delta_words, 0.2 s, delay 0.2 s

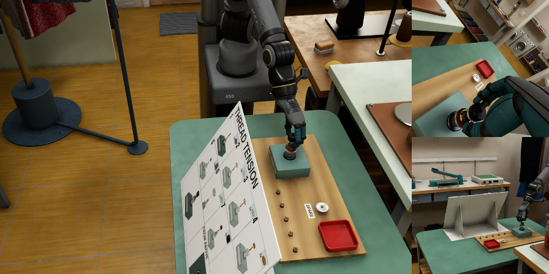R 214 724 795, 0 100 3, 29 3 -96, 30, tips 13 18 104, 20 61 105, 5 61 105. Base. Camera 840, -1 67 74, 100 2 0

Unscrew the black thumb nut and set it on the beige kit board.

R right 1 up 6 near 2 tipnear 1 cw 49 open 1t500500500i499500500m500500500 B500500500
